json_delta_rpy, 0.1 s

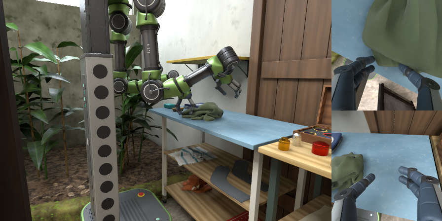R 476 -314 978, 68 18 -71, 25 -97 0, 51, tips 0 -35 145, 12 34 146, -12 34 147. L 404 -19 838, 4 -6 -100, 52 -85 7, 52, tips 0 35 145, 12 -34 146, -12 -34 146. Base. Camera -284 -1055 1073, 46 87 -18, 88 -47 0

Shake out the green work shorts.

{"left": {"position": {"x": 0.1, "y": 0.0, "z": -2.4}, "grip": 0.42}}
